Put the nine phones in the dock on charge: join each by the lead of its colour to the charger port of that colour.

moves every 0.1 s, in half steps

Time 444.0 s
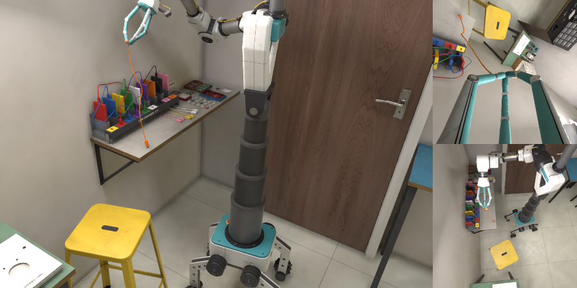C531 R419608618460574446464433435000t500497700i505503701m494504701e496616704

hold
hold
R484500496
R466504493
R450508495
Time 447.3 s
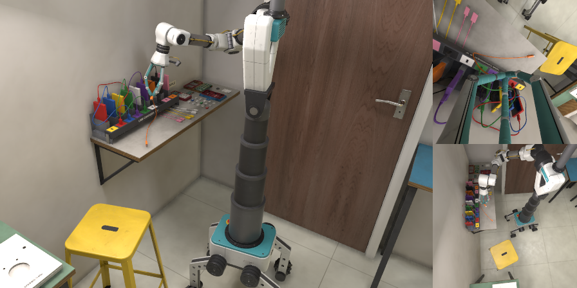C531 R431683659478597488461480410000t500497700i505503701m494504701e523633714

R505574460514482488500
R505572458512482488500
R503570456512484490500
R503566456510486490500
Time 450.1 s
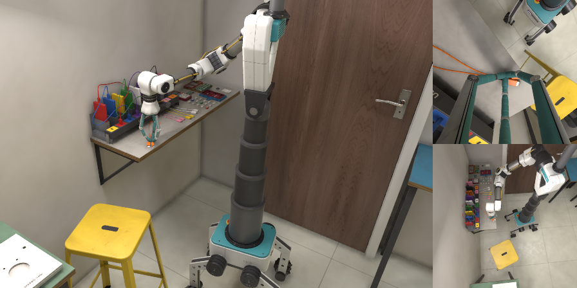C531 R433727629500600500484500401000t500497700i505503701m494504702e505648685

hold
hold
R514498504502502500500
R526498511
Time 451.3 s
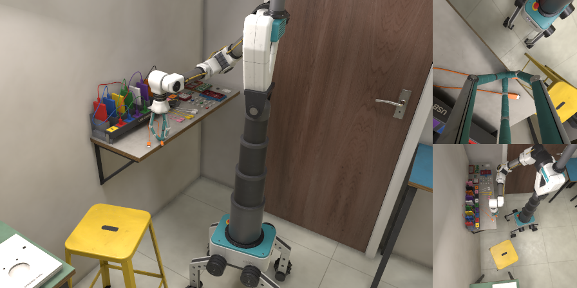C531 R443727633500600500481500402000t500497700i505504701m494504702e514650692

hold
R502498496
hold
hold
hold
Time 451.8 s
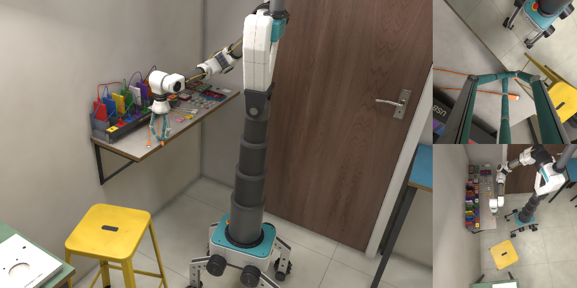C531 R444727633500600500481500402000t500497700i505504701m494504702e514650692

hold
Rt500504498i494496497m507495496
Rt500496499i501500498m500499498
Rt500492499i505502498m496502498
Rt500491499i506503499m496503498
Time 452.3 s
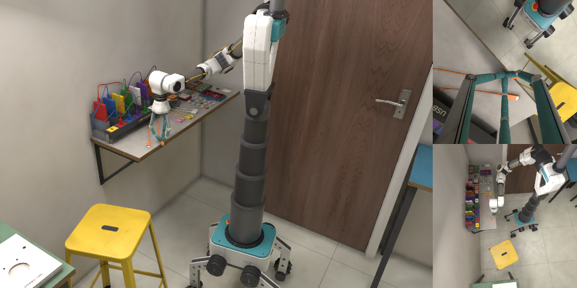C531 R444727633500600500481500402003t500493699i507504699m493504700e514650691

Rt500494500
Rt500498500i502501500m498501500
hold
hold
hold
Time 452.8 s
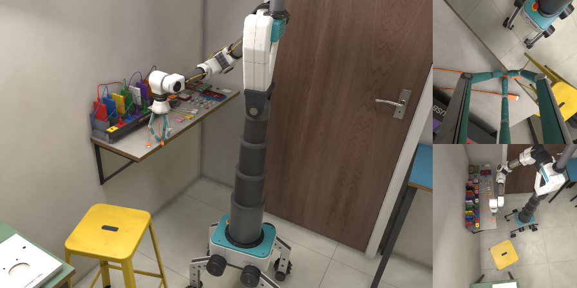C531 R444727633500600500481500402013t500487699i511506699m489507699e514650691

R502482498
R504466498494502504500t500497500i503502500m497502500
R512466502482506512500t500492500i507504500m493504500
R524476507466510519500
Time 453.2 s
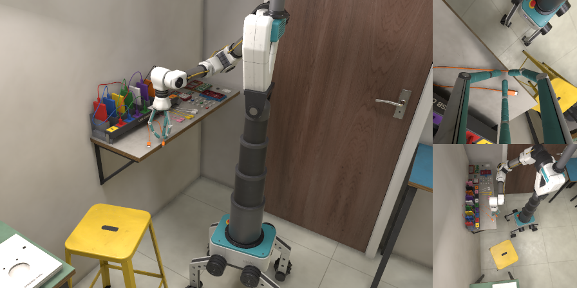C531 R444723633496600494479493402023t500482699i515509699m485509699e516649694

R536490511449514527500m496502500
R540494511439518535500t500499500
R542498511435520536500
R542500509433520538500
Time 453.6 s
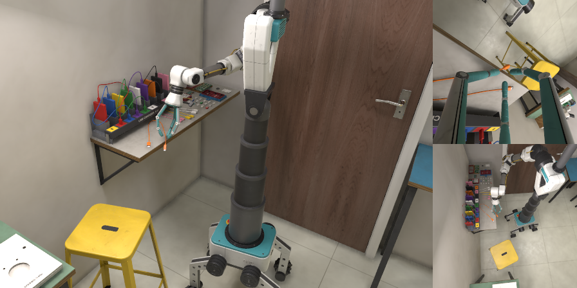C531 R450722632476590463474457413028t500479699i518510699m482510699e540649707

R540504509433520538500
R536508507435520538500
R526508507445518533500
R514510504455514527500
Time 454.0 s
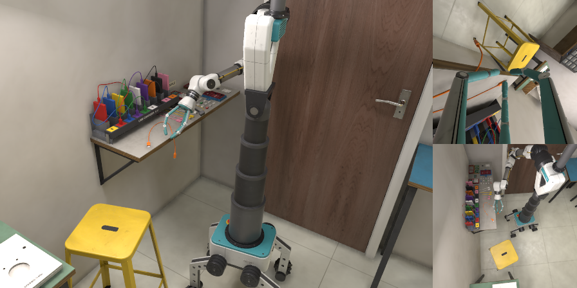C531 R454722632455565439478425437028t500479699i518510699m482510699e564645713

R508512504463512521500
R506514502468510519500e508482514
R506518504470510517500e514504496
R502518502470510517500
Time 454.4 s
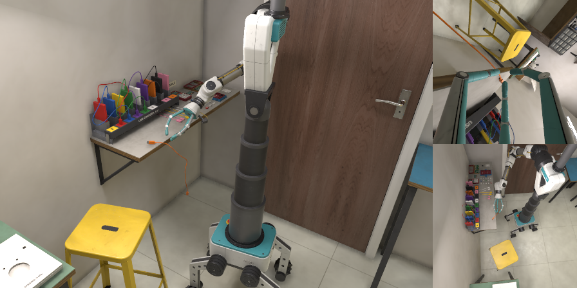C531 R454724633445547431484413454028t500479699i518510699m482510699e567643715

R498516498468510517500
R498514496468510519500
R498518496463510521500
R498528498457512525500
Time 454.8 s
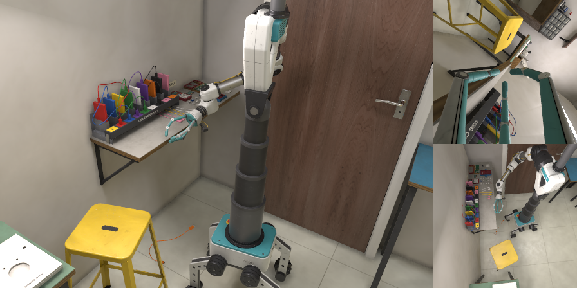C531 R453726633437526427492404473028t500479699i518510699m482510699e574655703

R496530500455514527500
R498528500459514525500
R498518498472510517500e482546424
R500508496484506510500e485522462
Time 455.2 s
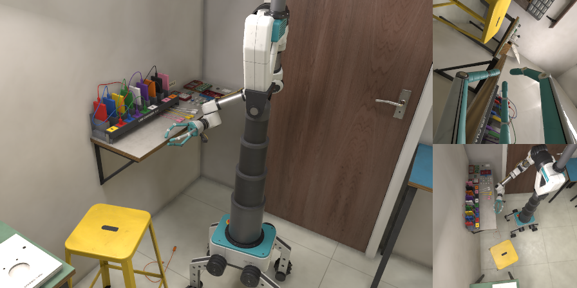C531 R452729633430502429503400494028t500479699i518510699m482510699e574669682

hold
hold
hold
hold
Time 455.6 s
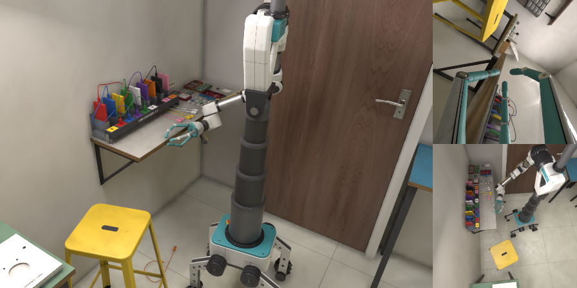C531 R452729633429500429504400496028t500479699i518510699m482510699e573670681

hold
hold
hold
hold
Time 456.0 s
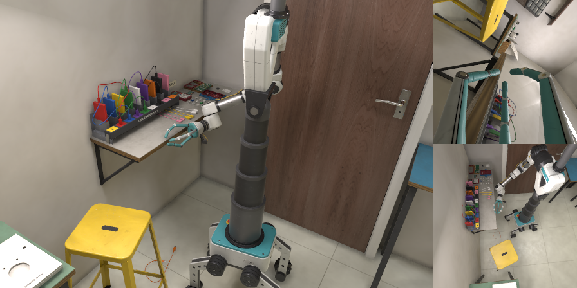C531 R452729633429500429504400496028t500479699i518510699m482510699e573670681

hold
hold
hold
hold
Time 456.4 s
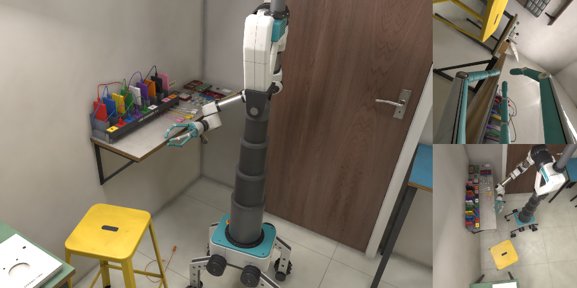C531 R452729633429500429504400496028t500479699i518510699m482510699e573670681

hold
hold
hold
hold
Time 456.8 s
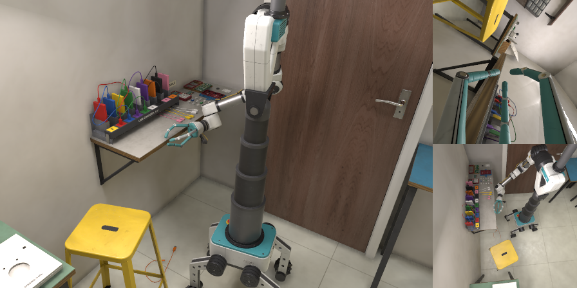C531 R452729633429500429504400496028t500479699i518510699m482510699e573670681

hold
hold
hold
Re507510474
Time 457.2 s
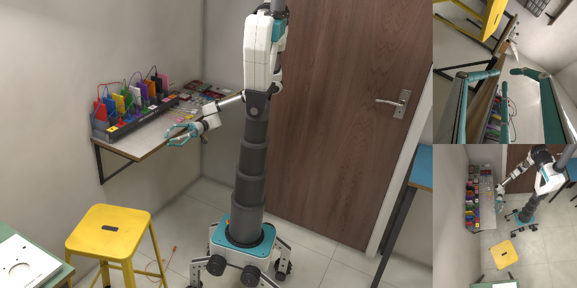C531 R452729633429500429504400496028t500479699i518510699m482510699e573670681

Re513520448
Re516528426
Re512528418
Re506528412
